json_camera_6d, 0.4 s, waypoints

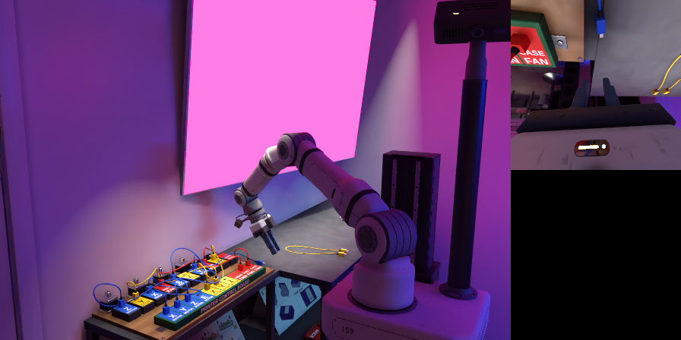R 72 287 1680, 48 88 -4, 36 -16 92, 25. Base. Camera 654, 0 -98 -18
{"arm": {"position": [0.072, 0.287, 1.680], "rotation": [-0.800, 0.454, 0.392, 0.361, -0.158, 0.919], "gripper": 0.025}, "base": [0.000, 0.000, 0.000]}

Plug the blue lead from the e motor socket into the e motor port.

{"arm": {"position": [-0.019, 0.305, 1.733], "rotation": [-0.804, 0.475, 0.359, 0.318, -0.166, 0.933], "gripper": 0.025}, "base": [0.000, 0.000, 0.000]}
